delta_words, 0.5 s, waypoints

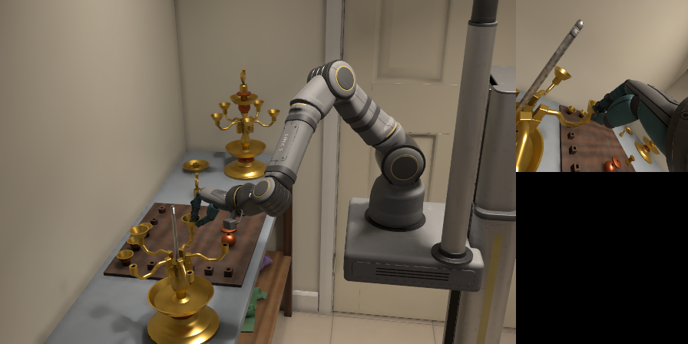R -149 635 1144, -48 84 24, -63 -52 58, 0, tips 13 32 104, 20 43 106, 6 45 105. Base. Camera 857, -1 42 91, 100 2 0

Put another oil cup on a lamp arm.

R left 63 near 6 ccw 1t503513495i499497499m499495497 B500500500
